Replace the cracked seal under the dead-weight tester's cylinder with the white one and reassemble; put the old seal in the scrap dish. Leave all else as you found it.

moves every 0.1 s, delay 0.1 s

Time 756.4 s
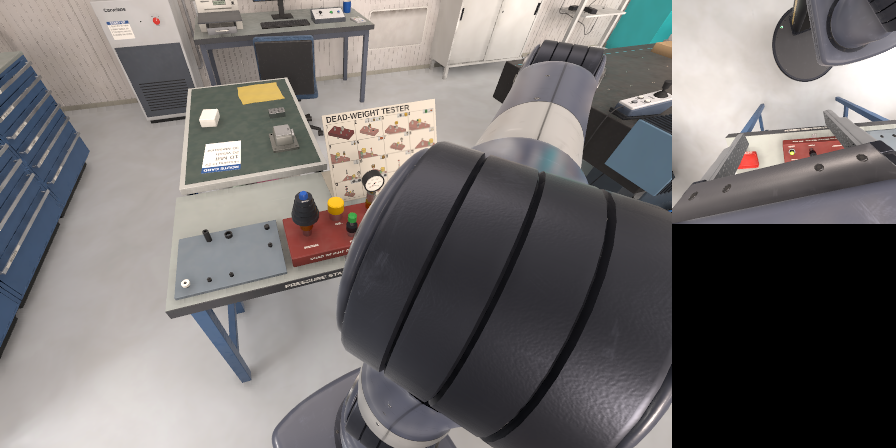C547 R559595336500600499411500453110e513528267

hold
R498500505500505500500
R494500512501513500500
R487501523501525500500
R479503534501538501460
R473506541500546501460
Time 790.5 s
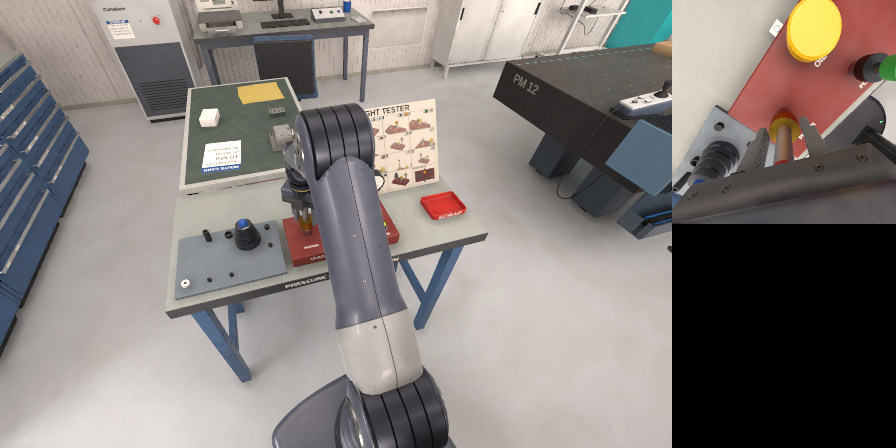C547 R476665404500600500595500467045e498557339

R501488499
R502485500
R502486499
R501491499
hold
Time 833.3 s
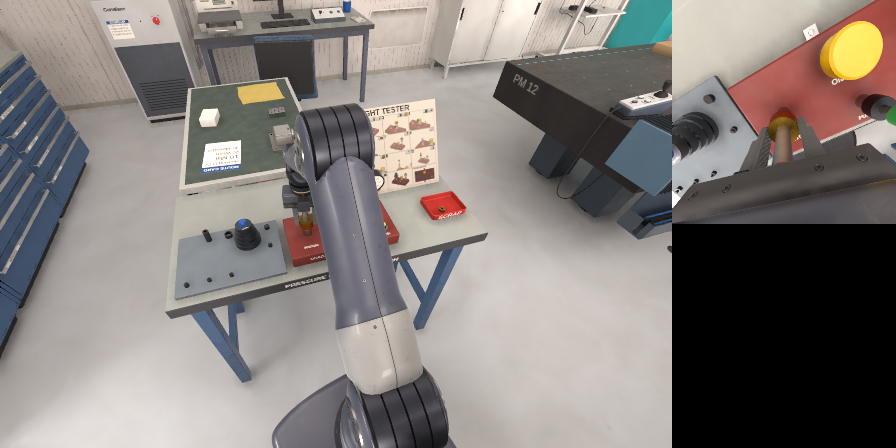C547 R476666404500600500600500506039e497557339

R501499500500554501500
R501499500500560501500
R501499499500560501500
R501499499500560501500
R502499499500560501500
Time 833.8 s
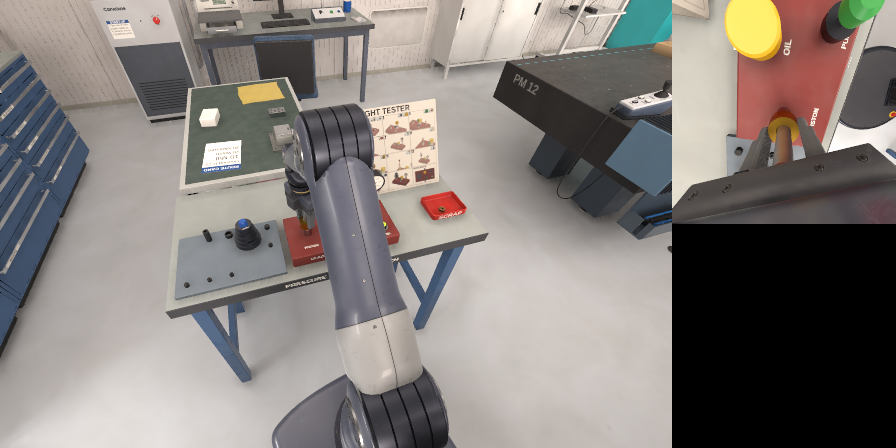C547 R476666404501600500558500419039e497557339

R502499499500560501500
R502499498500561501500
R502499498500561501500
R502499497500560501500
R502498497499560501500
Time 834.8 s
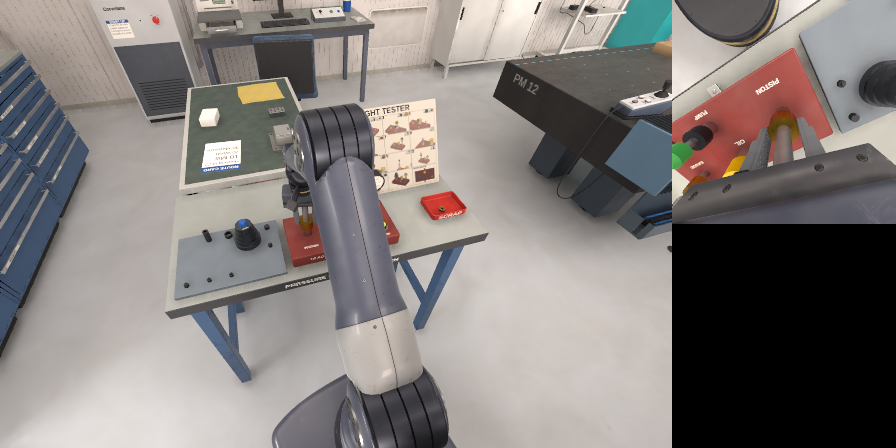C547 R476666404501600501400501505039e497557338

R500498496499560502500
R500498496499560502500
R500498496499560502500
R499498496500560502500
R499498497500560502500
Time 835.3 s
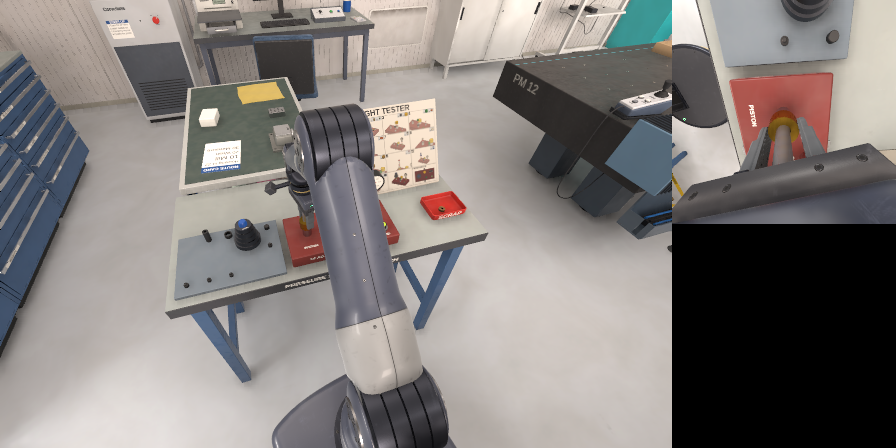C547 R477666404501600500461500592039e497558339

R499498497500560502500
R499498498500560501500
R499498498500561501500
R499498498500560501500
R499498499500547501500
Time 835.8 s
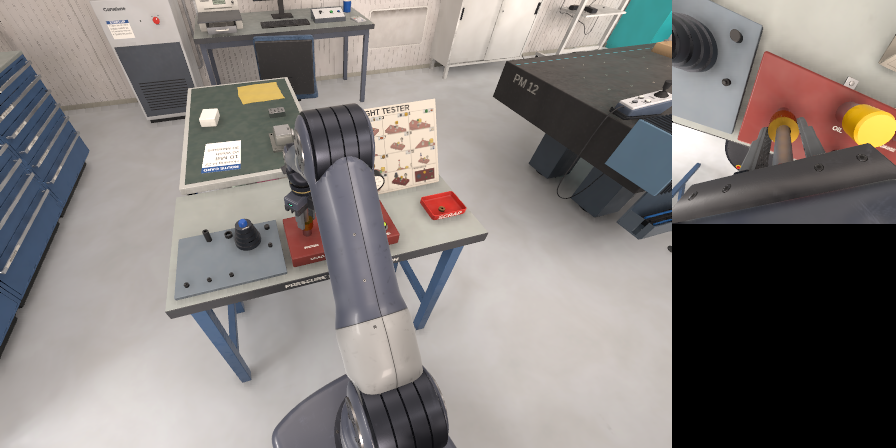C547 R477666404501600500566500575039e497557339

R499498499500523501500
hold
R499498499500501501500
hold
hold
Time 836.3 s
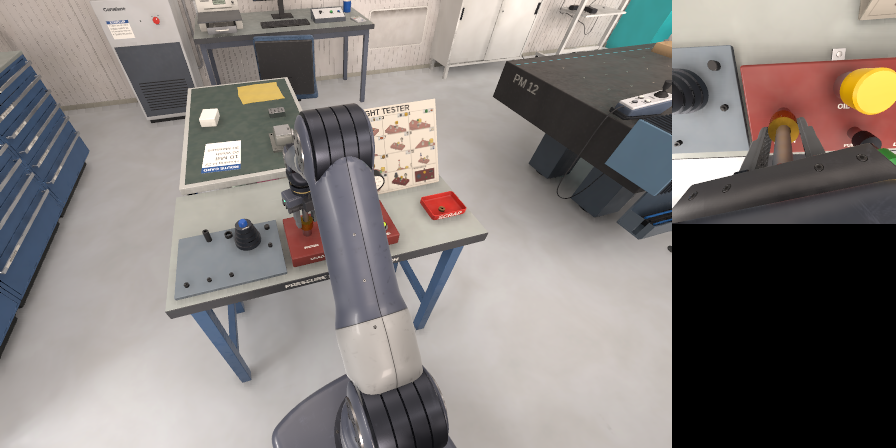C547 R476666404501600500586499551039e497557339

R500498499500500501510
R500498499500499501508
hold
hold
R500499499500487500500
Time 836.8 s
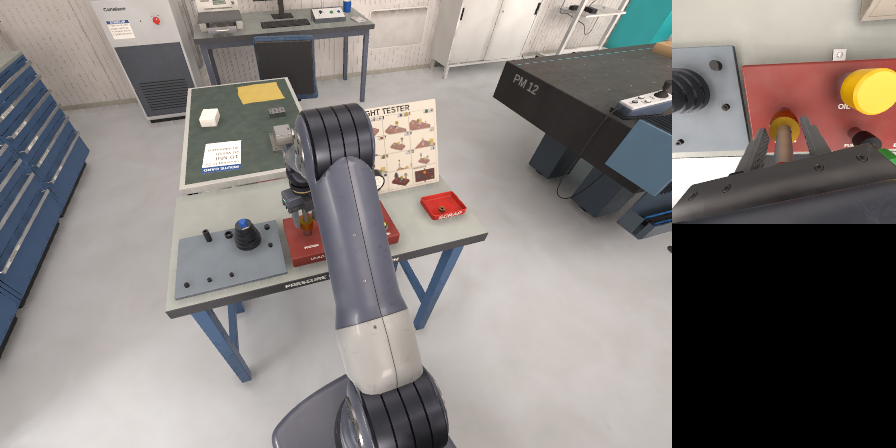C547 R476666404500600500586500551047e498557339

R500499499500463500500
R501499499500446500500
R501499500501441499500
R501499500501440499500
R500499499500440500500
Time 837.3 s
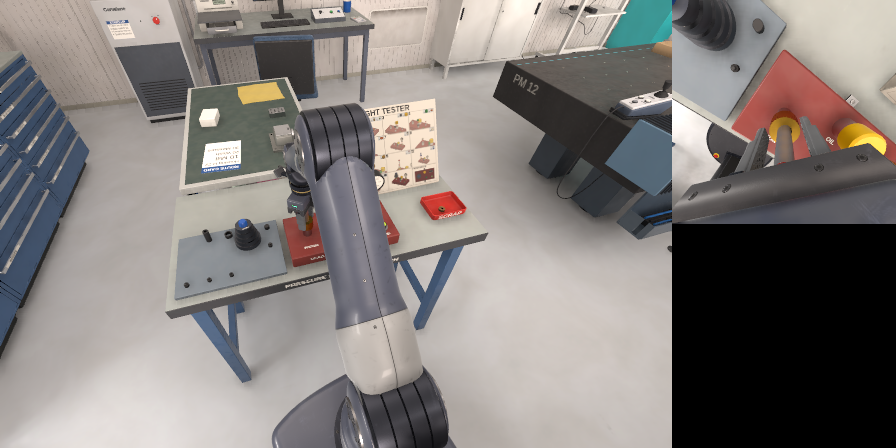C547 R476666404500600500523500597047e498557339

R501500499500440500500
R501500499501440500500
R501499499501440500500
R500499499500439499500
R500499499500440499500
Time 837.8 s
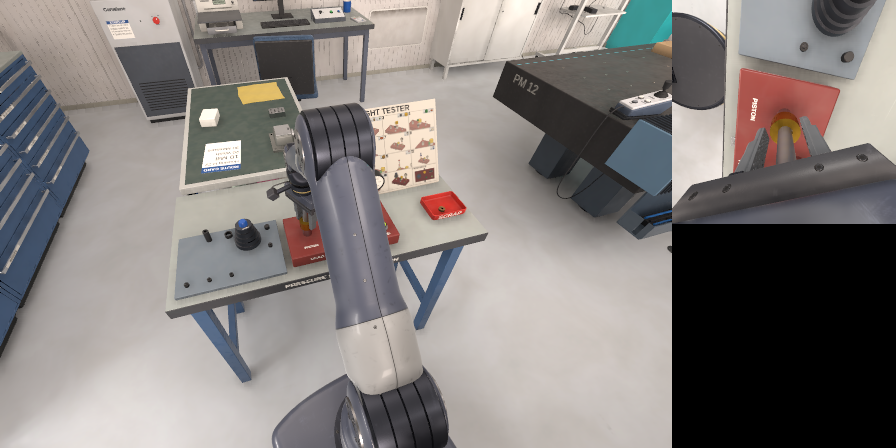C547 R476666404500600500422500562047e498557339

R500499499500441500500
R501499499501440500500
R501499500501440500500
R501499500500440499500
R501499499500440499500
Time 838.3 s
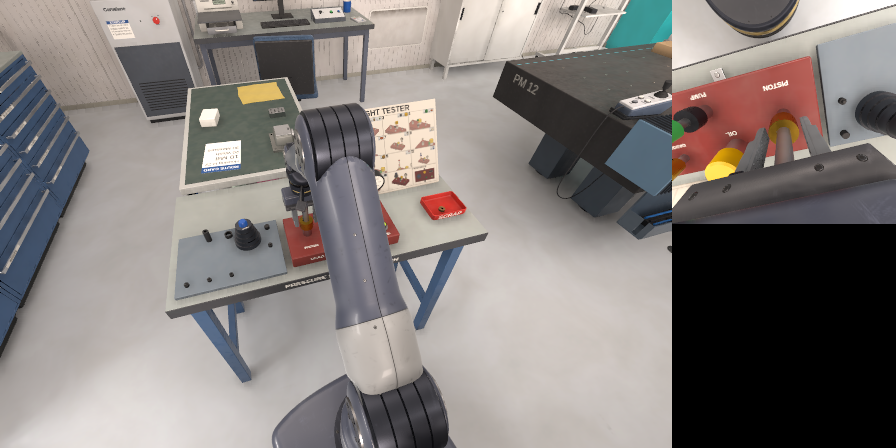C547 R476666404500600500410500457047e498557339

R500500499501440500500
R500499499501440500500
R501499499501440499500
R501499499500440499500
R501499499500440500500
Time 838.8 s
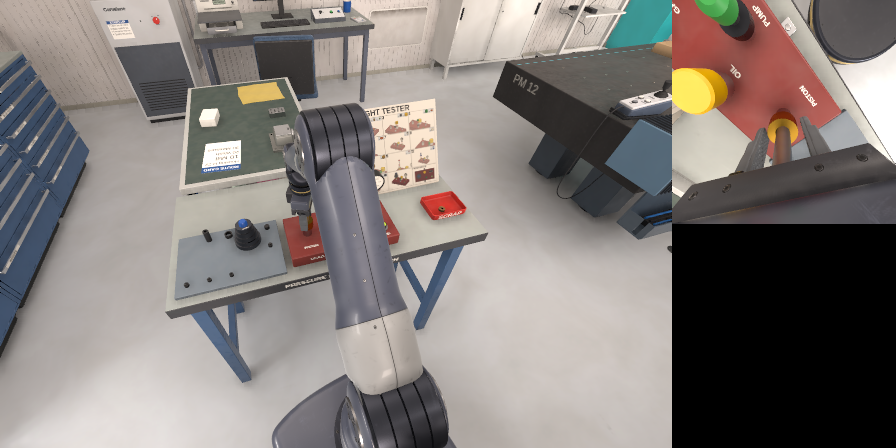C547 R476666404500600500500500400047e498557339

R501499500500440500500
R501499499501440500500
R500500499501440500500
R500499499501440499500
R500499500501440499500
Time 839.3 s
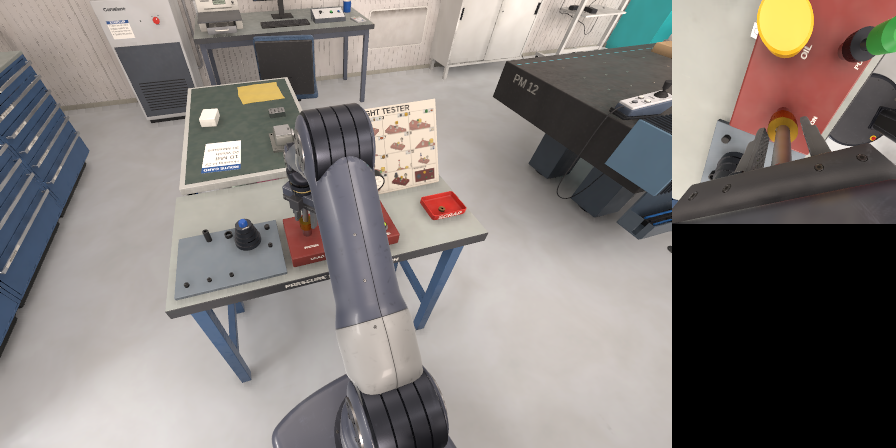C547 R476666404500600500590500457047e498557339

R501499499500454500500
R501500499500478500500
R501499499500494500500
hold
hold
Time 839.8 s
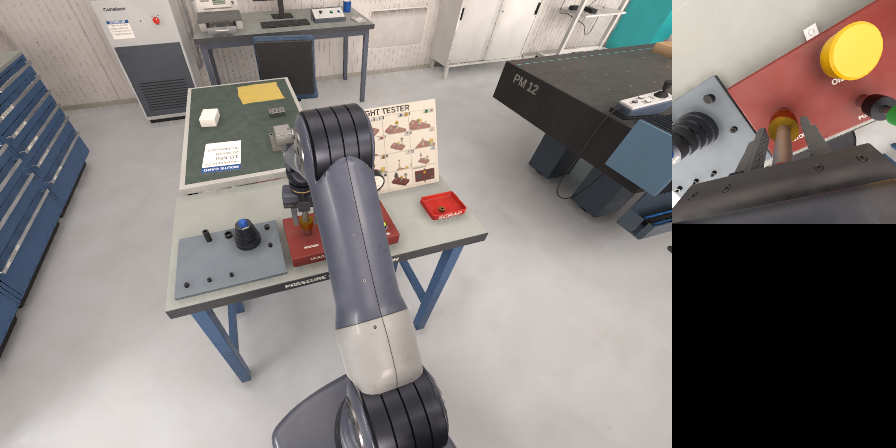C547 R476666404500600500600500509047e497557339

R500500500500500500460
R500500500500500500460
R501499499500500500460
hold
R500499499500514501500
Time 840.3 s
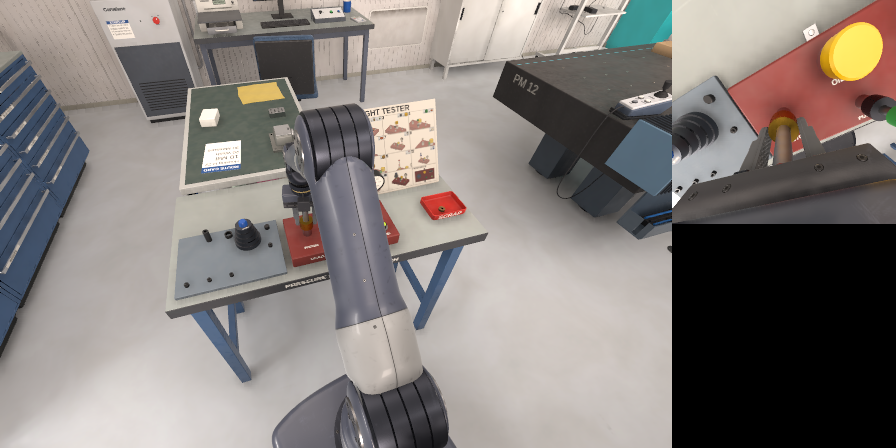C547 R476666404500600500600500509039e497558339

R500499499500538501500
R501499499500554501500
R501499499500559501500
R501499499500560501500
R501499499500560501500
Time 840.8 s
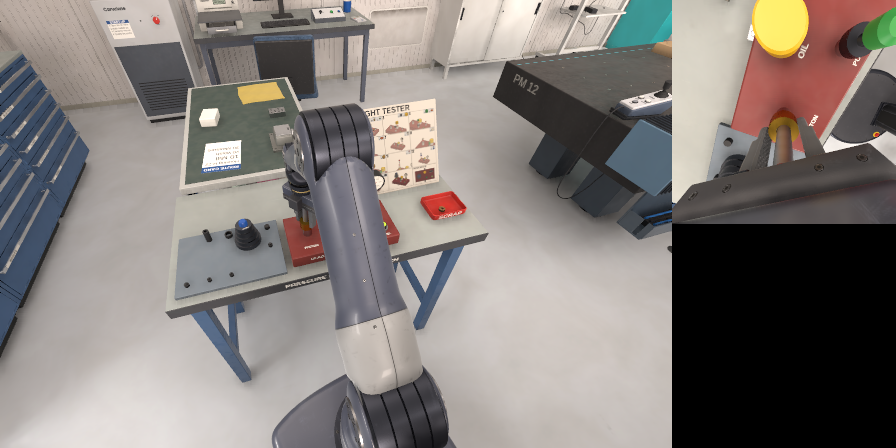C547 R476666404501600500575499434039e498557339

R501499499500560501500
R501499498500559501500
R502499498500560501500
R502499498500561501500
R502499498500561500500
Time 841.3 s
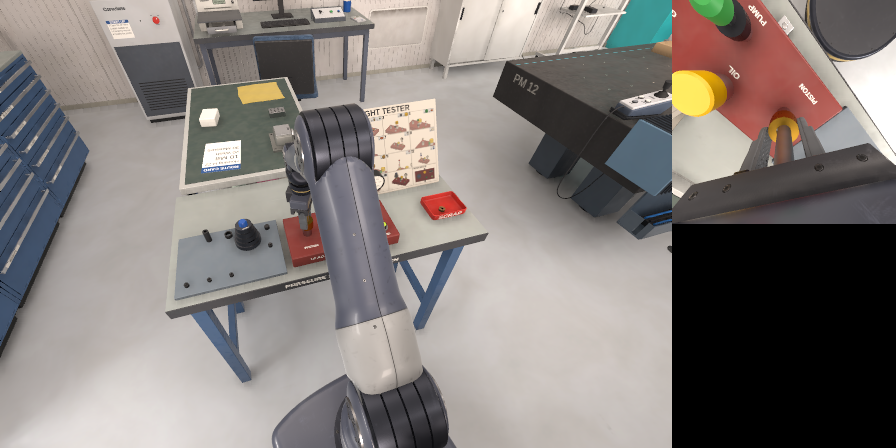C547 R476666404500600500474500404039e498558339

R502499497499561500500
R502499497499560500500
R501499497499560501500
R501499497499560501500
R501499496499560501500
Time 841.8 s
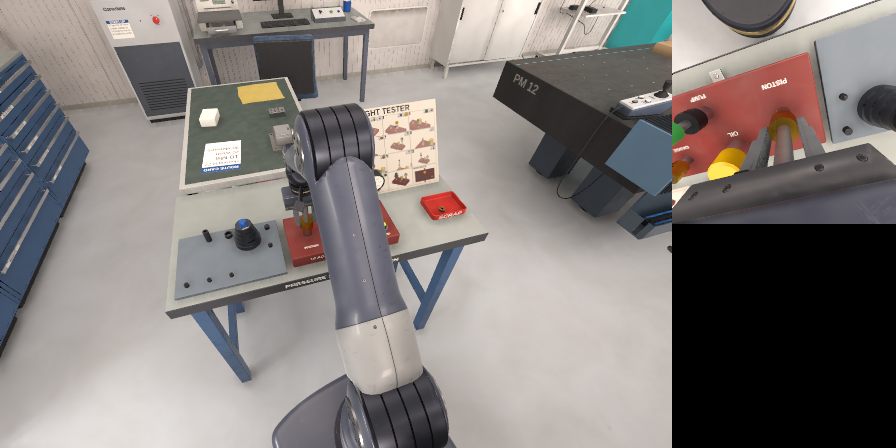C547 R476666404501600501402501482039e497557338

R501499496499560502500
R500498496499560502500
R500498497499561502500
R500498497499560502500
R500498497499560502500
